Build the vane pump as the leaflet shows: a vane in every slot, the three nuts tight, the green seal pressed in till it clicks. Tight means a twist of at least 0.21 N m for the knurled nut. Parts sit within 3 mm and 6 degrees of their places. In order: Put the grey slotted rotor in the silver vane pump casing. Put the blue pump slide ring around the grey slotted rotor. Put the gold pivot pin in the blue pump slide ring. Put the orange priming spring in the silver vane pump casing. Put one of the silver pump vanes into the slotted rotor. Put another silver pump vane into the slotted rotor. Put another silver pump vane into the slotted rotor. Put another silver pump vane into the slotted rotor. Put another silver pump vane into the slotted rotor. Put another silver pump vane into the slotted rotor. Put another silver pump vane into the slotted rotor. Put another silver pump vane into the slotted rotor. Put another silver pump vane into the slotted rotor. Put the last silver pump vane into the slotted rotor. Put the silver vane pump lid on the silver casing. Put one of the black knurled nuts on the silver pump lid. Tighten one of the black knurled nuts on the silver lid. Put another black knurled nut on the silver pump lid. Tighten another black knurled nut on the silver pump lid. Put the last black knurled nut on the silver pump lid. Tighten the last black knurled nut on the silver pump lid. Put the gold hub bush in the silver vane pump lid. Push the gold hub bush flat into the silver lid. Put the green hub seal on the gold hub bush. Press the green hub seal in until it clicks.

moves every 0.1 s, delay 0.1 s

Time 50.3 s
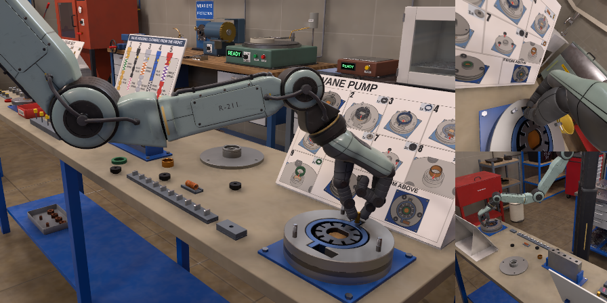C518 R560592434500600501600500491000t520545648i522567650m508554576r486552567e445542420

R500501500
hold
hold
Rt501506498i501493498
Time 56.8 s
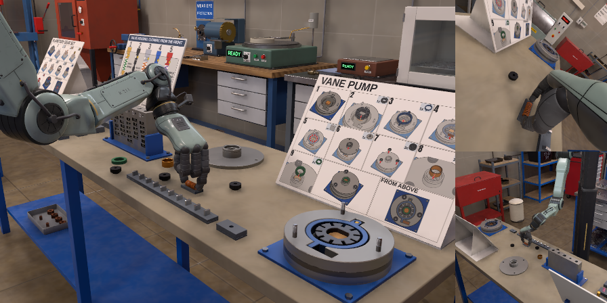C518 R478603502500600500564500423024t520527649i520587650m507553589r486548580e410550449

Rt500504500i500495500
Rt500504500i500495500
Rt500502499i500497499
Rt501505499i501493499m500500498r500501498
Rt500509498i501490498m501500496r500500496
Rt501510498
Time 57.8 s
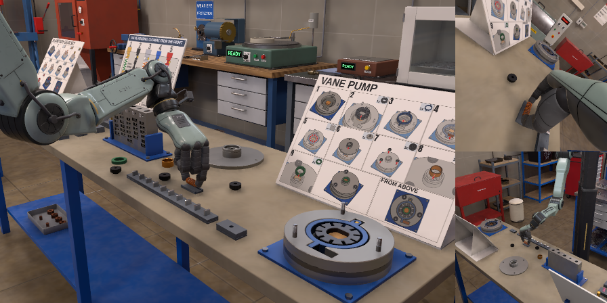C518 R479600501500600500564500423018t520530648i520582650m508553583r486548574e410550449

R520477470
R524479463m500500497r500501497
R526482461m500500497r500501497
R527485460
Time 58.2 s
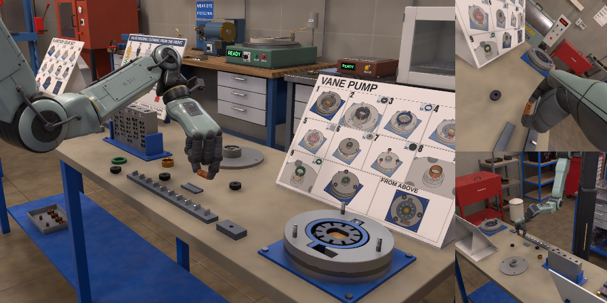C518 R487591487500600500564500423018t520530648i520582650m508553579r486550570e411552443

R527487460m500501498r500501498
R527489459
R527490458
R527491458
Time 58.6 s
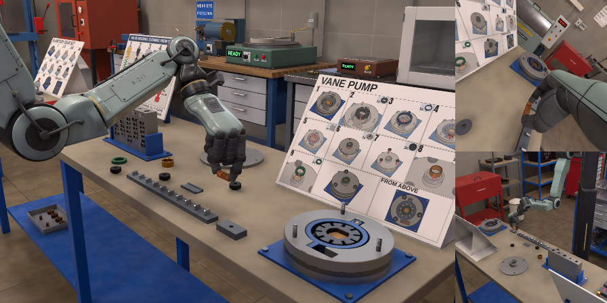C518 R500585469500600500564501423019t520530648i520582650m508554576r486551568e414553437

R527492459
R528493459
R528494458
R528495458
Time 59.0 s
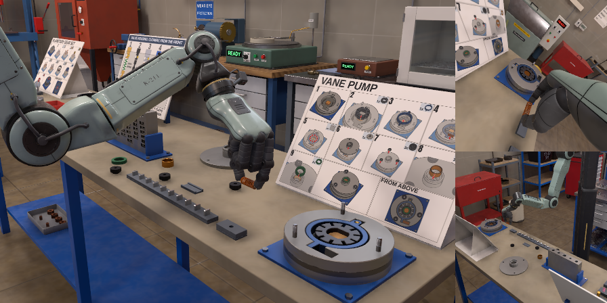C518 R512582450499600500564501423019t520530648i520582650m508554576r486551568e418553431

R528496458
R528499458
R528501458
R528502458
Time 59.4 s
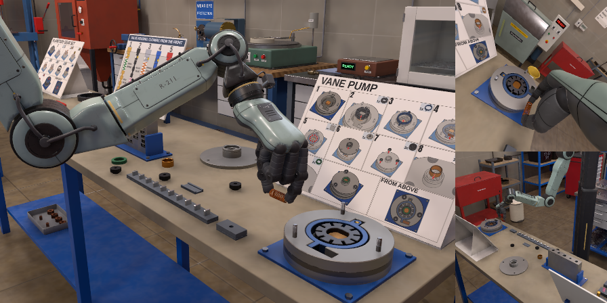C518 R524581431499600500564501423019t520530648i520582650m508554576r486551568e424552426

R527506459
R526512463
R522517468
R514519479
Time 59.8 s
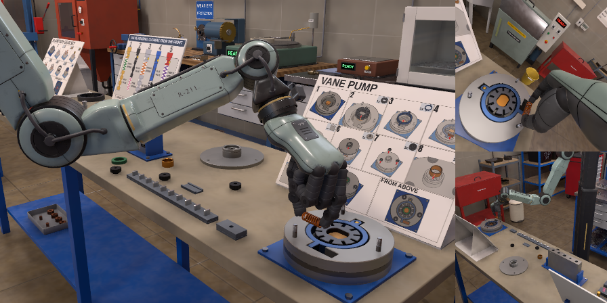C518 R536584413499600500564501423019t520530648i520582650m508554576r486551568e431550420

R507517490
R502510498
R500503500
hold
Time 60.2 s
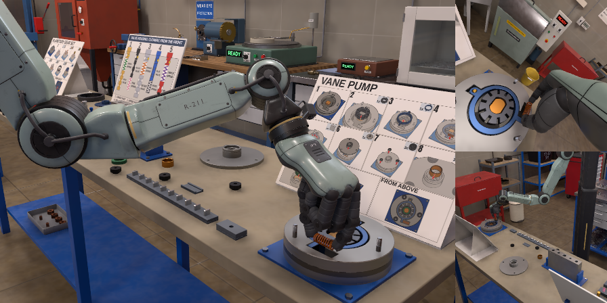C518 R539590409500600500564500423019t520530648i520582650m508554576r486551568e432549418

hold
R501503500
R501506499
R501507499
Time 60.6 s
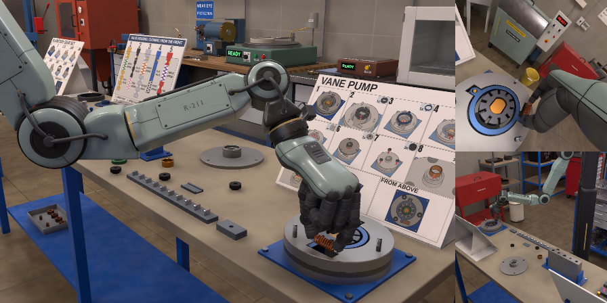C518 R539591409500600500564500423019t520530648i520582650m508554576r486551568e432549418

R500507499
hold
hold
Rt500508498i501492498r500501500
Rt500503500i500497500
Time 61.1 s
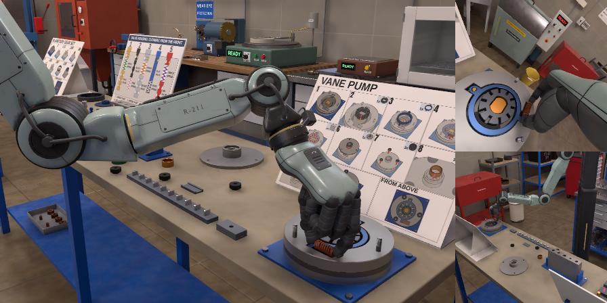C518 R539593408500600500564500423019t520530649i520582650m508554576r486551568e432549418

Rt500499500i500501500r500499500
Rr500499500
R500501500i500501500
Rt500499500i500501500
Rt500497500i499504500
Rt500493500i499509500m500499504r500499503
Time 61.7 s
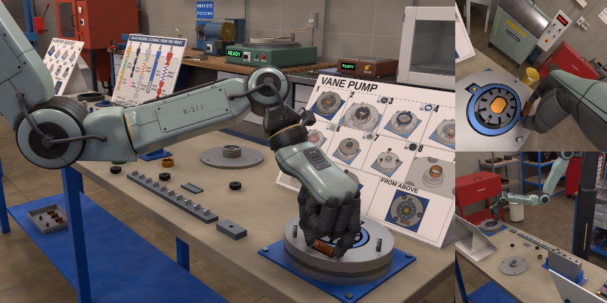C518 R539593408500600500564500423022t519527649i520583650m508554576r486550568e432549418

Rt500493500i499509500m500500507r500499506
Rt501494500i500508500m500500507r500498508
Rm500500507r500499507
Rm500499506r500499506
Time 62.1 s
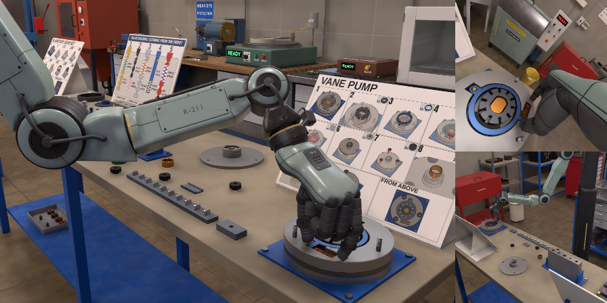C518 R539593408500600500564500423033t520520649i519592650m508554583r486549575e432549418

R500499500t500501500i500501500m500499506
R500493500t500503500i500498500
R501488500t500508499i501493499m500500499r500501499
R501490500t500511499i501490499m500499496r500500496
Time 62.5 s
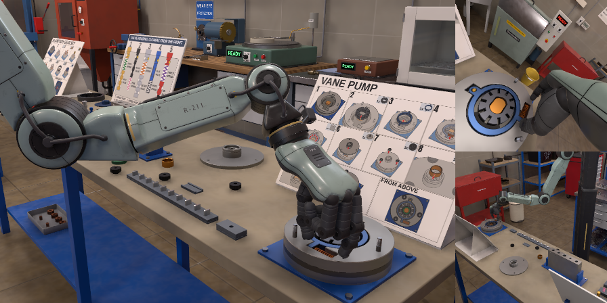C518 R539591408500600500564500423031t520522649i519592650m508552590r487548579e432549418

Rt499500500i500499500m499500500r500500501
Rm500500502
hold
R499499501500499500500t500501500i499499500
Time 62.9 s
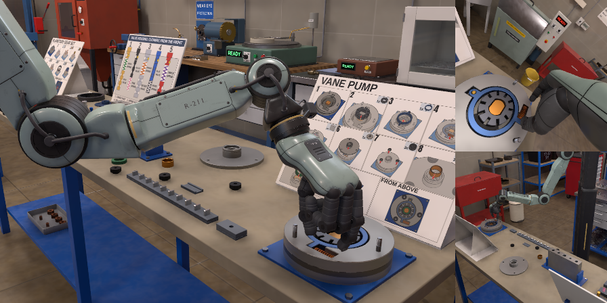C518 R539589408500600500564500423027t519524648i520589650m508552589r487548580e433549418

R496493504500497500500t500506500i500495500
R492487508500493500500t500509500i500491500
R487487513500488500500t500510500i501489500
R483490517500485500500t500501500i500498500r500500499
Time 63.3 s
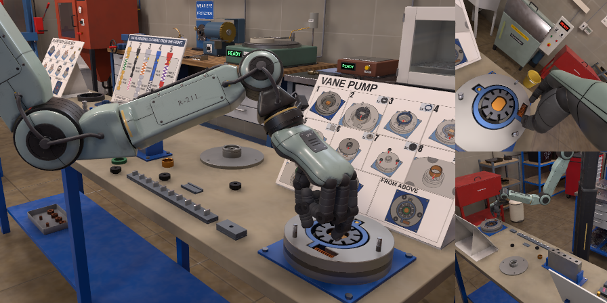C518 R537586411501600500570500429018t519530648i520583650m508552589r487548580e431550418

R480494520500484500500t501505499i501495499m500500498r500500497
R480496521500483500500t500500501i500499500m499500500r500501500
R480498520500482501500t500503500i500497500r500500501
R481499520500482501500t500498500i500502500
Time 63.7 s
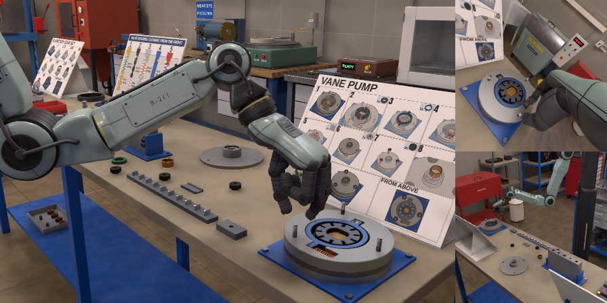C518 R528583420501600499586499449012t519534649i521578650m508552588r487549579e421554418

R481500520501483500500t500504499i500496499r500500499
R480501520501483500500t500501500i500500501r500500501
R480502520501482500500t500501500i499501500r500500501
R480503520500482501500t500504499i500497499m500500499r500500499
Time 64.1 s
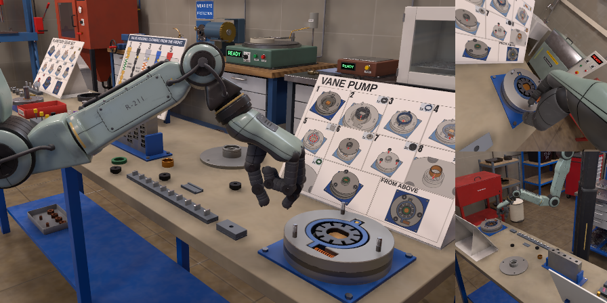C518 R519583429501600499597499474010t520536648i521578650m507552589r487548580e411557417

R481503520500483501500t500500501i500498500m500500501r500500499
R481503521501483500500t500501500i500498500m501500500
R480504520501483500500t500503499i500496499m500500498r500500498
R480504519500483501500t500499500i500500501m500501500r500500501
